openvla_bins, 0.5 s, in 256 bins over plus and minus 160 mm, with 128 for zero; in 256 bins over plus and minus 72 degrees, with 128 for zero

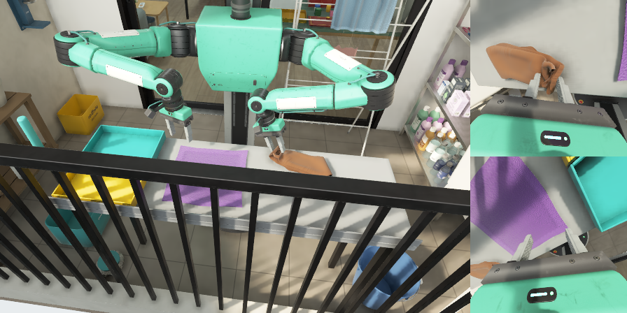R -195 -77 1085, 6 74 67, -83 -33 44, 69. L 162 -29 1156, 37 80 48, -78 -1 62, 34. Base. Camera 829, 1 -71 -71

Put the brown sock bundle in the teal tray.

129 128 128 128 128 128 161 102 104 125 135 121 135 80 128 128 128
